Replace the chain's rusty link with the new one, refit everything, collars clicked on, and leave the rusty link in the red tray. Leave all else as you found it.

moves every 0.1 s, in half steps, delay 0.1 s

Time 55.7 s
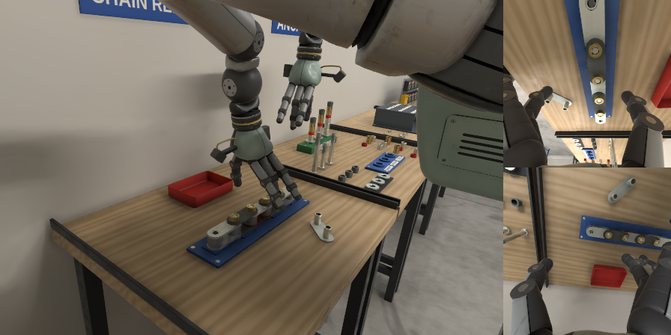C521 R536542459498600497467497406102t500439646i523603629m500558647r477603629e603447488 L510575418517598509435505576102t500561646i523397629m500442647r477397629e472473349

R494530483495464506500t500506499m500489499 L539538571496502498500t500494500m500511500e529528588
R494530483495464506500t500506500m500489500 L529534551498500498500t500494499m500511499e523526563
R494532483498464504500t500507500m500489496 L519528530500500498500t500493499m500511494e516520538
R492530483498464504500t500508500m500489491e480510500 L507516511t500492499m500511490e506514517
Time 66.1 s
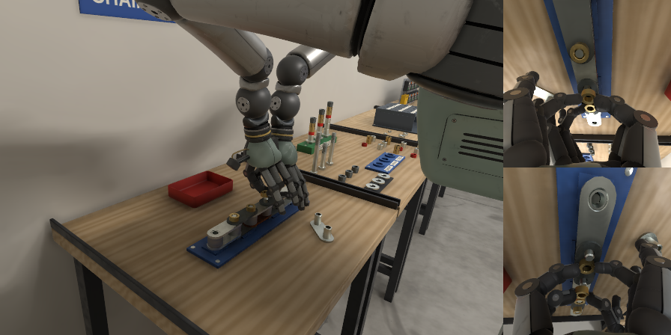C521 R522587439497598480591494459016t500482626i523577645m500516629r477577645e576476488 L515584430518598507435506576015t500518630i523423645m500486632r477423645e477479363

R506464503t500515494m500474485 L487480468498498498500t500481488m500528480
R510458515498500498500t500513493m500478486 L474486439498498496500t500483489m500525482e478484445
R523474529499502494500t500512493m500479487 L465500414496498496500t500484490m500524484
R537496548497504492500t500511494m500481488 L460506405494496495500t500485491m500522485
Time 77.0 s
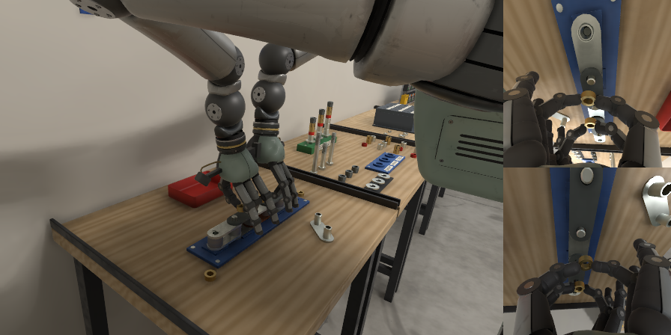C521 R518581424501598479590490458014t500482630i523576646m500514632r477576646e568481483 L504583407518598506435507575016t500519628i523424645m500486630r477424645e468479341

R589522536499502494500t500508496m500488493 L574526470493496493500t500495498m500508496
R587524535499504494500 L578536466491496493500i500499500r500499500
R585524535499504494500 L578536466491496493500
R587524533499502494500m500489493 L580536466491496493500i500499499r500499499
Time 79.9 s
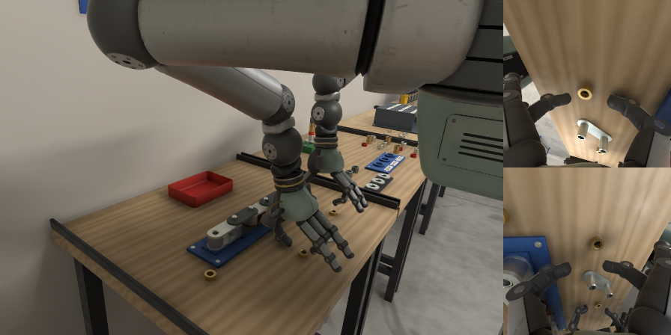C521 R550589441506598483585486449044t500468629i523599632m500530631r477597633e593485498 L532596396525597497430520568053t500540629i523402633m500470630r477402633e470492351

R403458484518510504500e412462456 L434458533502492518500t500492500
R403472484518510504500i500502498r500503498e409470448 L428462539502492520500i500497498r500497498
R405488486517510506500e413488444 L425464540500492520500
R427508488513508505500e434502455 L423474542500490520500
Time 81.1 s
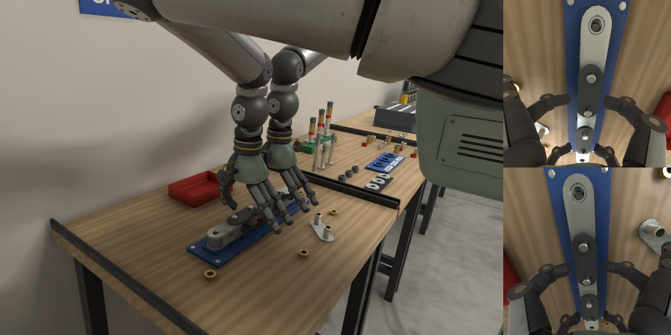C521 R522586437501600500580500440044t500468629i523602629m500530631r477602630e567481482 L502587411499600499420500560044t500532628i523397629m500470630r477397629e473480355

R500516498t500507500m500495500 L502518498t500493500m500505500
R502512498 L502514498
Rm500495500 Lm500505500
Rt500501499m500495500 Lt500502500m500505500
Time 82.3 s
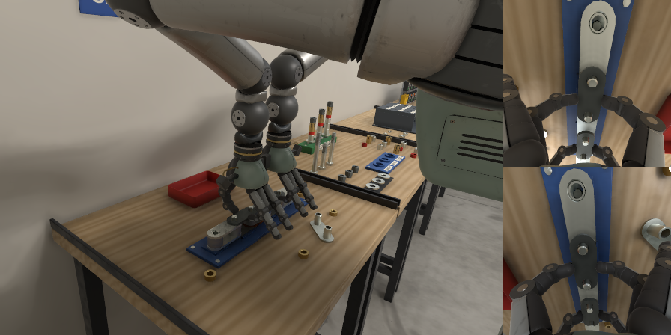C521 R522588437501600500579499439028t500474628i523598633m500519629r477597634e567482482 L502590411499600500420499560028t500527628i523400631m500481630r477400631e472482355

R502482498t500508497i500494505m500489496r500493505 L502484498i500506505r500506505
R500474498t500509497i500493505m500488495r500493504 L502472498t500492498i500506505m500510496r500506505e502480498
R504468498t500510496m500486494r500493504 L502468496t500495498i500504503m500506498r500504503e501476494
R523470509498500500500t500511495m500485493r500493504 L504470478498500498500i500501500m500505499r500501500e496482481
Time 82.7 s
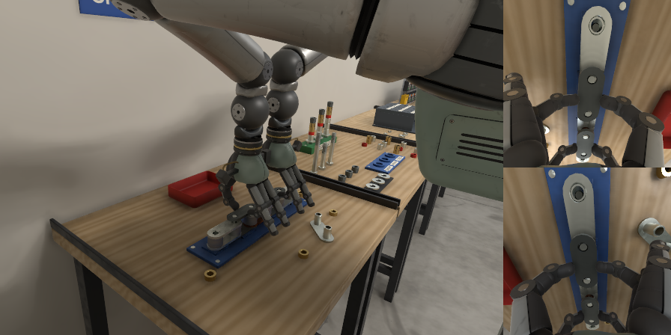C521 R522584437501600500579499439027t500474629i523590639m500519630r477588640e568479482 L502585411499600500420499560027t500527630i523407637m500482630r477407637e473478354

R544478521496500496500t500512495i500496502m500484493r500493504 L507480456496500496500e489490467
R567496533495500493500i500495503m500484492r500493503 L507498434497500494500t500494497i500499499m500507497r500499499e483500450
R582510539493500491500i500495503r500494503 L509518416495500491500i500504502r500504502
R590520542493500489500i500495503 L511528413493500491500t500492497i500505503m500510496r500505503
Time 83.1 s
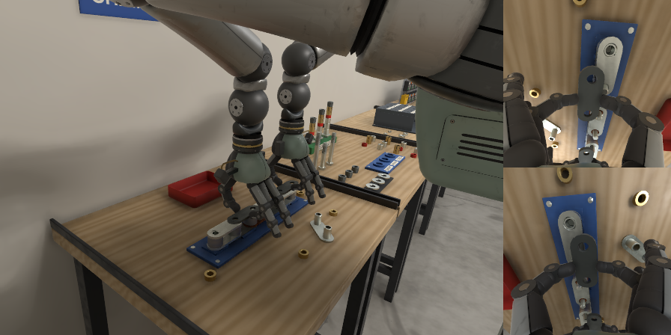C521 R535583443505600496579494439027t500475630i523585642m500520631r477580644e579479490 L504585398504600497420505560027t500526630i523408637m500482630r477408637e469478344

R588526542493500489500 L509532414493500491500
R584534541493500491500 L509536414493500491500t500491496i500504502m500511495r500504502
R580542539495500491500e560520526 L509538416493500491500
R565546529497500492500 L507538430493500493500t500490495i500504503m500513495r500504503
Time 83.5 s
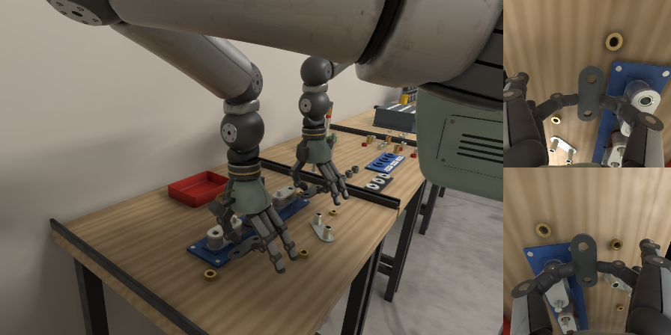C521 R553590452512599491579485440027t500475630i523582644m500519631r477579645e595483498 L506593379510599492421513559027t500526630i523413640m500482630r477413640e466484331

R546544521497498494500 L506538448494500495500
R525532511 L503528472t500488494i500504503m500514494r500504503
R508520503500500500500 L501518490
R502508500 Lt500487493i500503501m500515492r500503501
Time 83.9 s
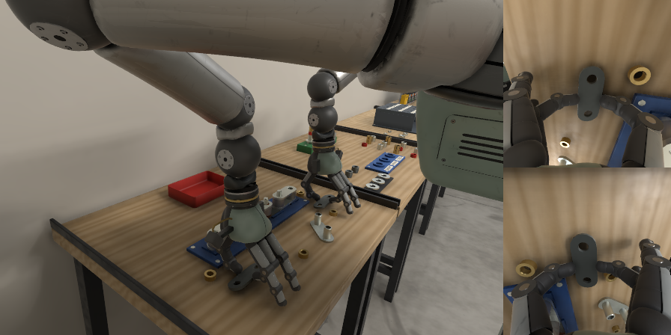C521 R559598455514598489579482441027t500475630i523582644m500520631r477579645e598488500 L506599372512599489421516559026t500526630i523417643m500482631r477417643e465488327

L502502500
Lt500488494i500502501r500502501
Li500503501r500503501
R500500498t500509496m500487494r500499500 Lt500491496m500512495
R500498498t500503499m500495499r500499500 Lt500497499i500500499m500505499r500500499
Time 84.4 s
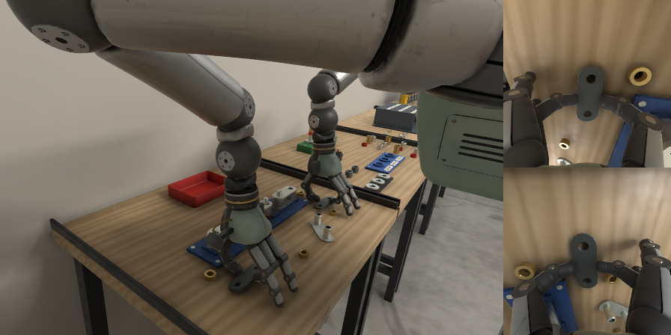C521 R560598455514598489579482441027t500475630i523582644m500520631r477578645e598488500 L506600373512599490421516559027t500526629i523421644m500482631r477421644e465489328

Rt500499500m500500501r500501500 Lt500501500i500498499m500501500r500498499
Rm500501500r500501500 Lm500500499
Rt500498500 Lt500502500m500500499
Ri500504498m500504499r500504498 L502498498m500499499
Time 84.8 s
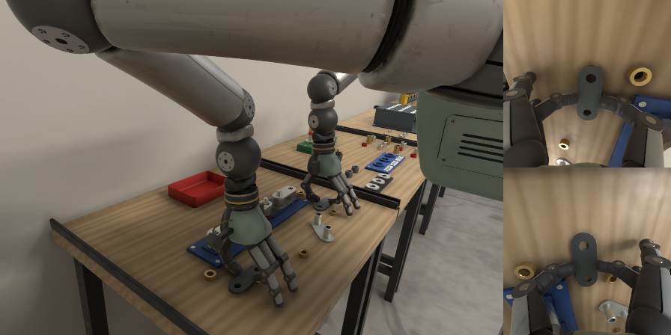C521 R559598455514598489579482441028t500474629i523582644m500520632r477579645e598488500 L506600373512599489421516559027t500526629i523419643m500481631r477419643e465489328

Rt500495500i500511493m500507500r500513492 Lt500504500m500496500
Rt500493500i500512492m500509499r500516491 Lt500507500i500493496m500491500r500493496
Rt500495500i500511493r500516490 Lt500507500i500488493m500490500r500488493
R500496498i500511492r500511492 L500496500t500504500i500487492r500487492
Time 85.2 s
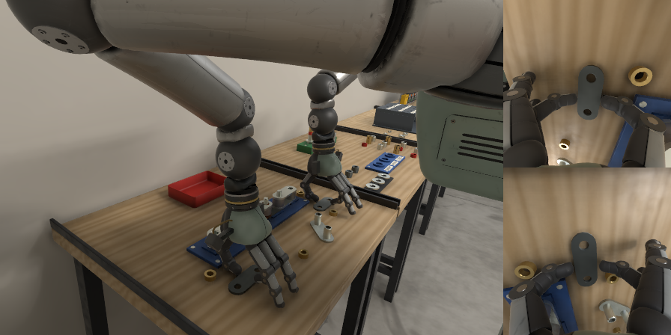C521 R560598455514598489579482441040t500470629i523592637m500527631r477593637e598488500 L507600372512599489421516559037t500530629i523416642m500475631r477416642e465489328

R500490498i500508493m500502500r500507494 L502490502t500502501i500489493r500489493
R492474495500498504500 L504474517502500500500t500499500i500491494r500491494e501478510
R481458492497494510500i500503497 L506460535504500502500i500493494r500493494
R465448486494488515500 L510454561504500504500i500495496r500495496
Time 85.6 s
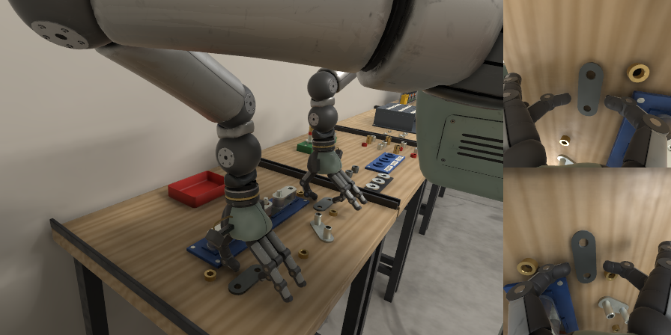C521 R558594455512599489580484442044t500468629i523601630m500530630r477601630e600485500 L507596375512599490421515559045t500533629i523402633m500470631r477402633e466485330

R454446481494484521500r500501499 L511456582503500506500
R446446480493482523500 L512460592505500509500i500498498r500498498
R448448480494482521500 L512462594507500509500
R458466483494486517500 L512474596507500507500e528480579
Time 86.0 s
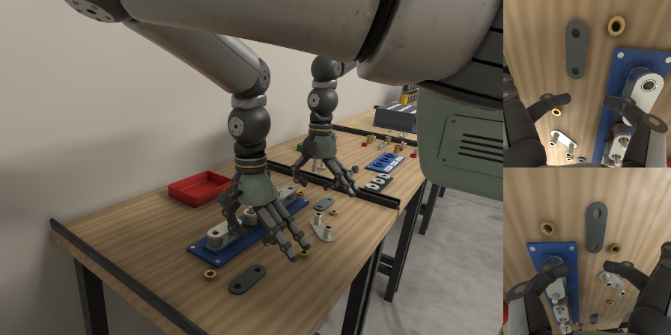C521 R547583451499599485588494453044t500468629i523602629m500530630r477602629e602480500 L509587393507600494420509560044t500532629i523398630m500470631r477398630e469480346

R473486487497492512500 L512488596505500507500
R488496495497496506500 L512500596505500509500
R496498498 L512508594507500509500
L509518569
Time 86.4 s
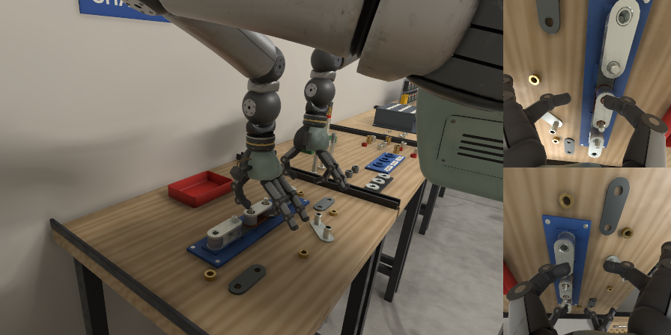C521 R542580449493598482591499458044t500468629i523602629m500530630r477602629e603480500 L511585415501600498420502560044t500532629i523398629m500470631r477398629e477479363

L505524543504502502500
L502516518504500502500
hold
hold
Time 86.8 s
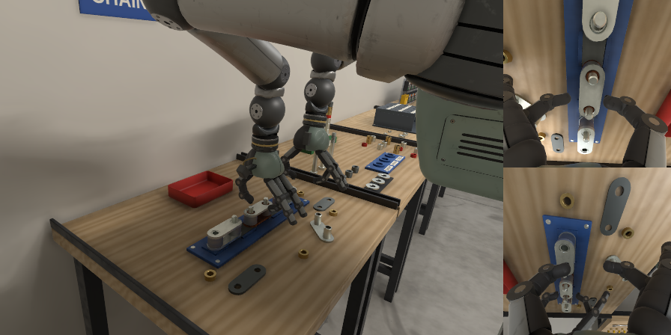C521 R542580449493598482591499458044t500468629i523602629m500530630r477602629e603480500 L512589424499600500420499560044t500532629i523398629m500470631r477398629e479482368

hold
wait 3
R500500496
hold
R500498496
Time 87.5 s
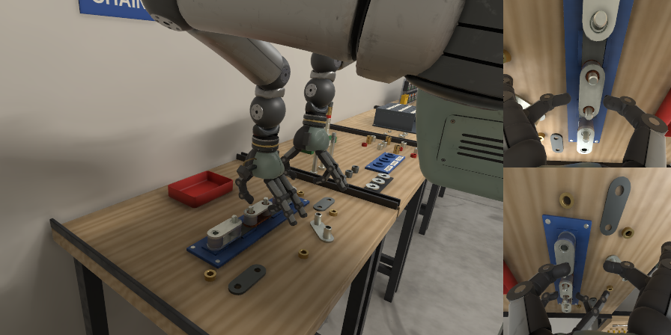C521 R542580449493598482591499458044t500468629i523602629m500530630r477602629e603480500 L512589424499600500420499560044t500532629i523398629m500470631r477398629e479482368

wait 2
L498508498t500495500m500504500
L496516500t500494500m500505500
L498512500500502500500t500494500m500505500
L498502498m500505500
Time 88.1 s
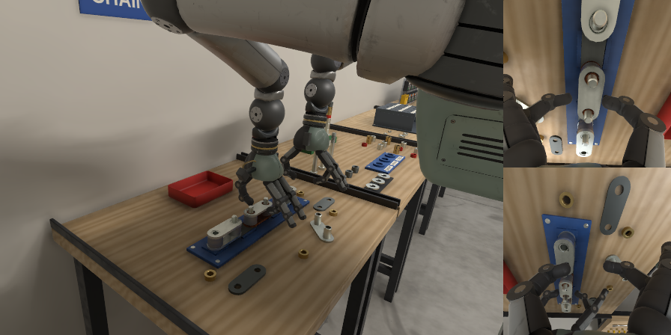C521 R542580449493598482591499458044t500468629i523602629m500530630r477602629e603480500 L511591424499600500420499560037t500528629i523398629m500473631r477398629e479483369

Lt500502500m500505500
Lm500505500
Lm500505500
Lt500498499i500500501m500503498r500500501
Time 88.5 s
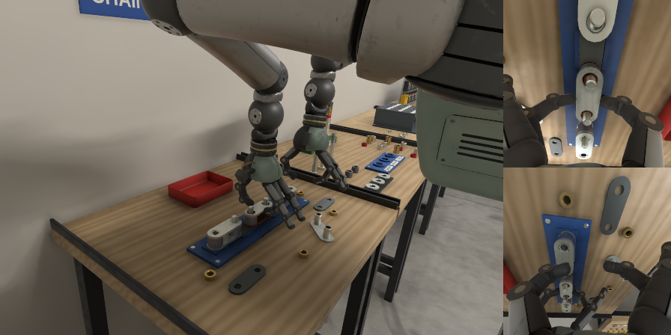C521 R542580449493598482591499458044t500468629i523602629m500530630r477602629e603480500 L511591424499600500421499561032t500528629i523398629m500478631r477398629e479483368

Lt500493498i500503503m500508496r500503503
Lt500490496i500506505m500513493r500506505
Lt500491496i500506505r500506505
Lt500490497i500506505m500514494r500506505
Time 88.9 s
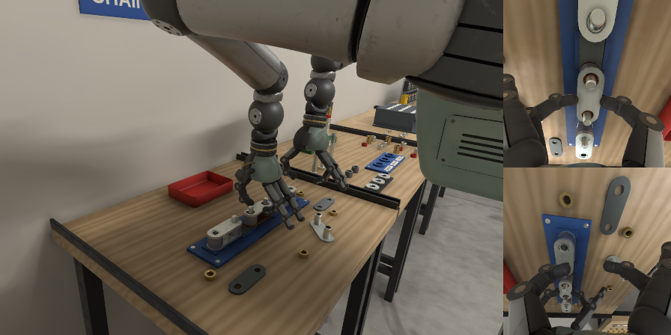C521 R542580449493598482591499458044t500468629i523602629m500530630r477602629e603480500 L511591424499600500420499561028t500526628i523401632m500481629r477401632e479483368

L502490498i500506505r500506505
L502482498t500490496i500507505m500515493r500507505
L500470498t500489496i500507505r500507505
L503460492t500490496i500506504m500516492r500506504
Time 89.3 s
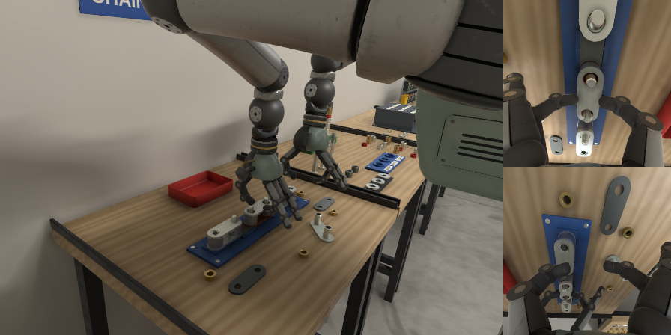C521 R542580449493598482591499458044t500468629i523602629m500530630r477602629e603480500 L511589424499600500420499561027t500525629i523409638m500480631r477409638e479481368

L511466471498500496500i500505503r500506503
L520484448495500493500
L526504428493500491500e481504468
L531524415491500489500i500503501m500517491r500505502e478516463
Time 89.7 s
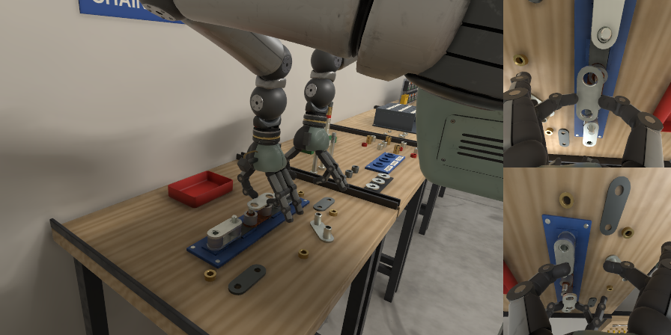C521 R542580449493598482591499458044t500468629i523602629m500530630r477602629e603480500 L514584416502600498420503560027t500525629i523414642m500480631r477416642e476479362

L531540415491500487500r500506503e478532463
L529550421491500489500i500503502r500506503e481540470
Re498494500 L525552434493500491500i500505502
L519546454495500493500
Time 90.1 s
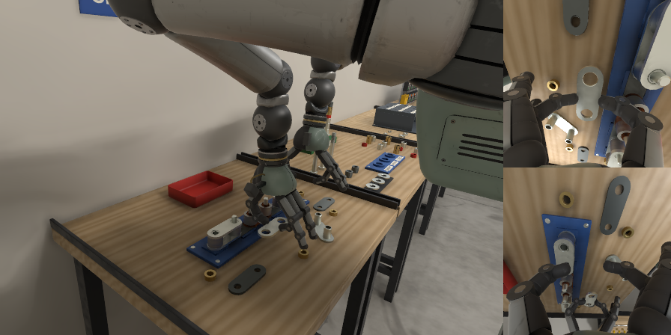C521 R542580449493598482591499458044t500468629i523602629m500530630r477602629e603480500 L521595397511599491421514560027t500525629i523418644m500480631r477422645e472487355

L511532475i500502501
L503520490i500501500
L500508498
hold
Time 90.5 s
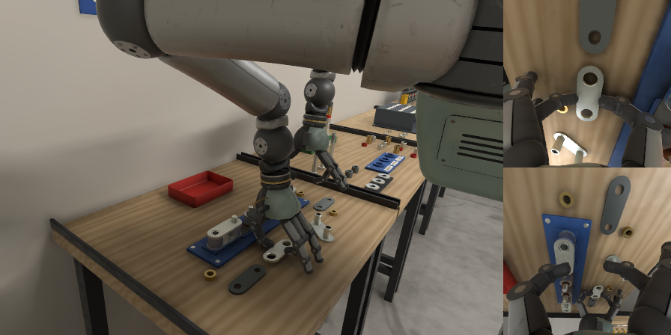C521 R542580449493598482591499458044t500468629i523602629m500530630r477602629e602480500 L522600394513599490421516560027t500525629i523422645m500480631r477422645e472491355

hold
R485492486 Lt500493497m500513493
R469490475 Lt500498499m500505498
R446504458498500496500 Lt500501500m500499500
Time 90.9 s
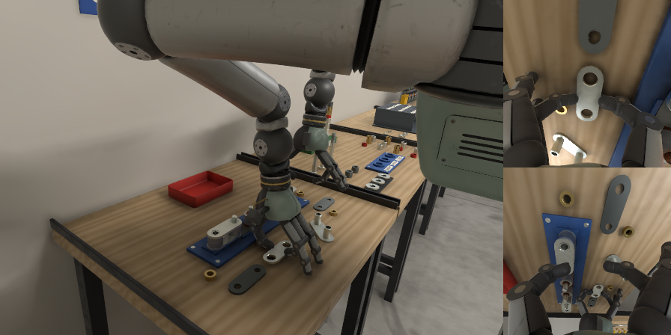C521 R540579447493598482591499458044t500468629i523602629m500530630r477602629e598479499 L522600394512599490421516560027t500525629i523422645m500480631r477422645e472491355

R428520444497498494500
R418528437497498494500e394518455 L500498498t500501500m500499500
R422528439498500496500e403518449 Lt500503500i500494497m500496500r500494497
R441528451498500498500e426522456 Lt500506500i500485492m500493499r500486492
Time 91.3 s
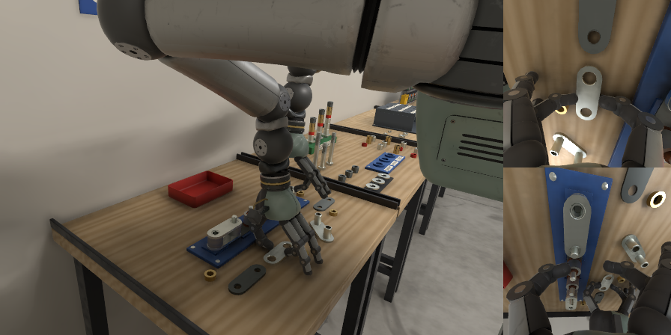C521 R524584436497598480591494459044t500468629i523602629m500530630r477602629e577483489 L522600394513599490421516560029t500526629i523422645m500479631r477422645e472491355

R463526468 Lt500508500i500483491m500491499r500484491
R483516486500500500500 L504494498t500505500i500487492r500484490
R496506496 L502488500t500504501i500489492r500488492
L497472506502500498500t500501500i500495496r500492494
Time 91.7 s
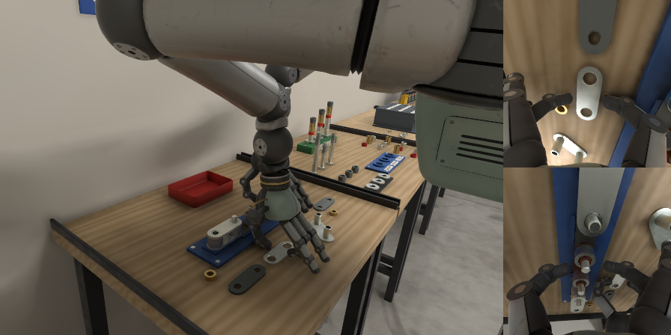C521 R517588430499598480591492459044t500468629i523602629m500530630r477602629e570486485 L522599394513599490421516560043t500532629i523404635m500471631r477404635e471490355

L490456515504504498500r500496496
L478448534508510499500t500499500i500496496
L468448551512514497500i500497497r500498498
L459450560517514496500i500497497
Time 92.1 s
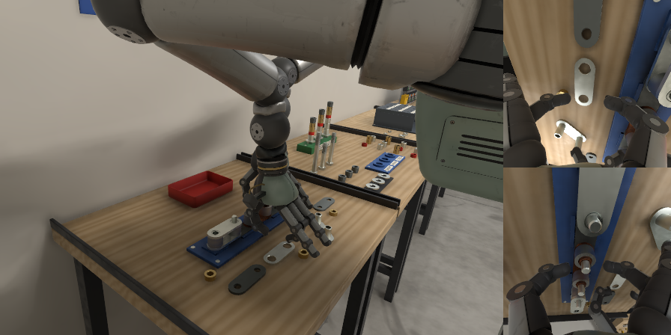C521 R517589430499598480591493459044t500468629i523602629m500530630r477602629e570486485 L519590400513599494425514564045t500532629i523400632m500470631r477399630e471483352

L459458562517514494500e498472486
L459484562517516496500
L462512558516516498500
L476530538512510497500
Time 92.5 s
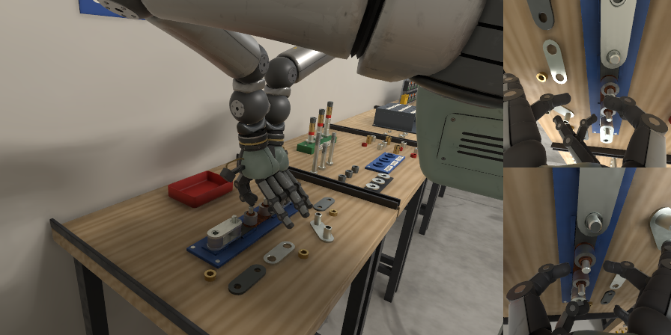C521 R517589430499598480591493459044t500468629i523602629m500530630r477602629e570485485 L510584414517599504433509574045t500532629i523401632m500470631r477397629e471481351

L488534517i500496496
L498522504
hold
hold
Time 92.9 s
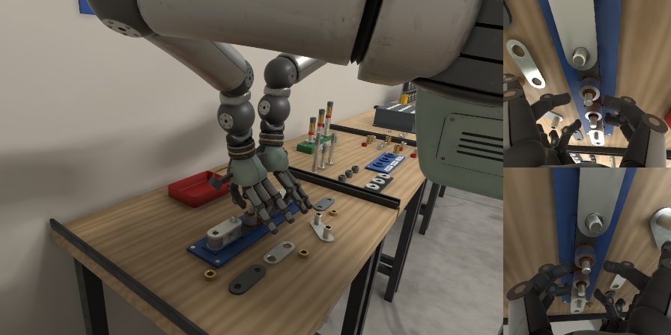C521 R517589430499598480591493459044t500468629i523602629m500530630r477602629e570485485 L507590418518598507435507576045t500532629i523400632m500470631r477397629e470485351

hold
hold
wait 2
L502496498
hold
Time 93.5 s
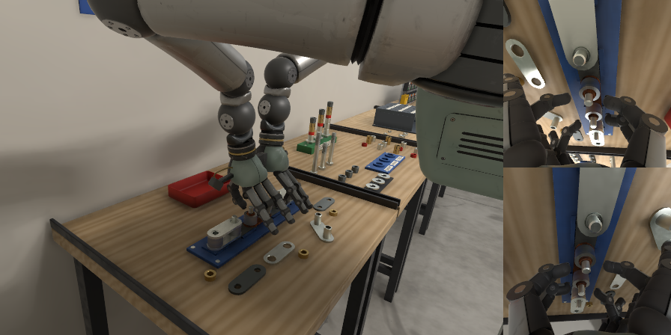C521 R517589430499598480591493459044t500468629i523602629m500530630r477602629e570485485 L507590418518598507435506576045t500532629i523400632m500470631r477397629e470485351

L502498500
hold
hold
R502514500t500501499m500497500 L502516498t500495500i500497497m500504500
R504526500t500503499m500495500 L502530498t500494500m500505500
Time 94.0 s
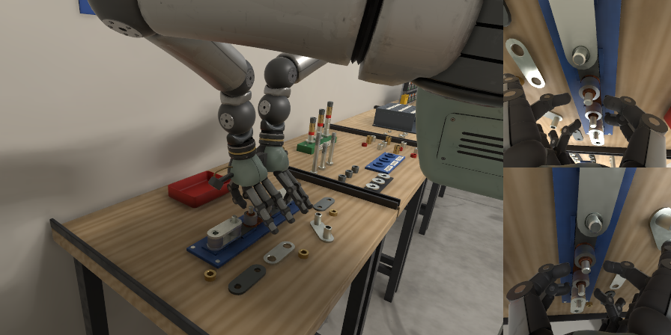C521 R517590430499598480591493459044t500468629i523602629m500529630r477602629e570486485 L507591418518598507435506576043t500531629i523400632m500470631r477397629e470485351

R504520498t500504500 L502524498t500494500m500505500
Rt500506500m500495500 Lm500505500
R502500498t500505500m500495500 Lt500497500m500505500
Rt500504500m500495500 Lt500502500m500505500
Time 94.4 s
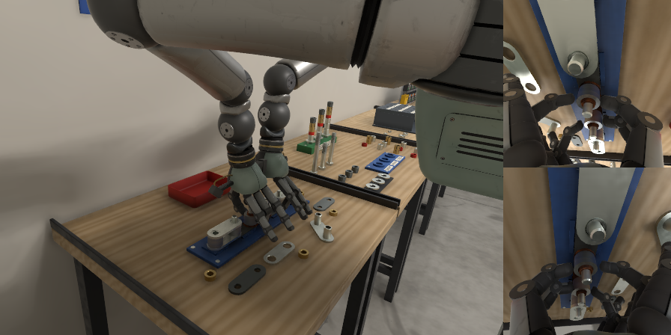C521 R517593430499598480591493459033t500473629i523602629m500523630r477602629e570488485 L507594418518598507435507576032t500526629i523401632m500477631r477397629e471488352

Rt500503500m500495500 Lm500505500
R502498500t500498500m500495500 Lm500505500
R502498500500498500500t500501499m500497499 Lt500499500m500501500
Rt500506497i500497503m500490495r500496504 Lt500494498i500498498m500507496r500503502
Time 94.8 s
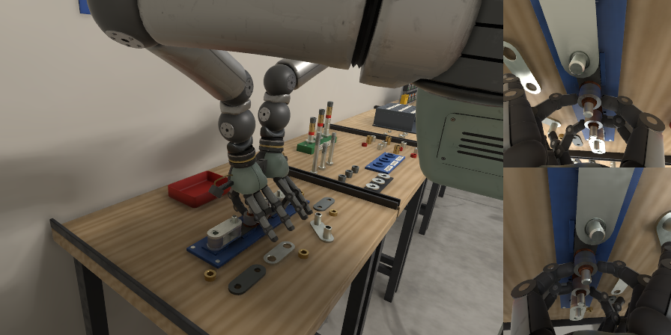C521 R517592430499598480591493459029t500473629i523602629m500520631r477602629e570488485 L507594418518598507435506576030t500528629i523401632m500481631r477397629e471488352

Rt500512495i500495504m500484491r500494505 Lt500489496i500501501m500514492r500506505
Rt500513494i500494505m500482490r500494505 Lt500486494i500504503m500519489r500506505
R502490498t500514494i500494505m500481490r500494505 L502490498i500505504m500517491r500506505
R502480498i500494505r500494505 L502480498t500486494i500506504m500519490r500506505
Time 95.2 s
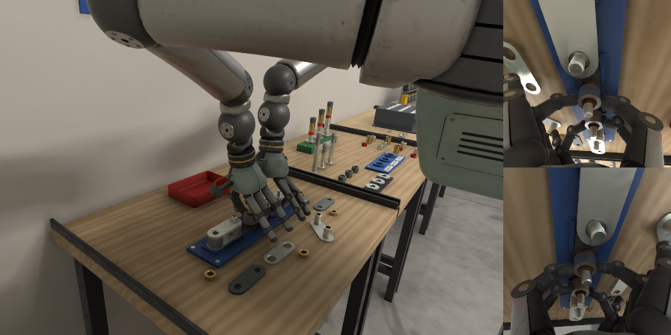C521 R517592431499598480591493460025t500475629i523597634m500518629r477596634e570488485 L507594418518598507435507576026t500525629i523405636m500482629r477404634e470487352

R502468498i500493505r500493505 L502468498i500506504r500507505
R500460498i500493504 L502460498i500505504r500507504
R500454500i500493504 L502454498i500506504r500507504
R506456501i500493504r500496503 L506458497r500507504
